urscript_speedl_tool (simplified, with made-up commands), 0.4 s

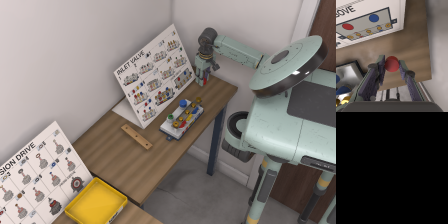R 191 1346 1411, 0 100 1, 79 0 62, 32. Base. Camera 2178, 1 75 66, 100 -2 0

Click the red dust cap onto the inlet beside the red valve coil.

speedl(in_tool([-0.064, -0.210, -0.045, 0.01, -0.01, -0.23]), a=5)
rq_move(212)
set_base([0.000, 0.000, 0.000])
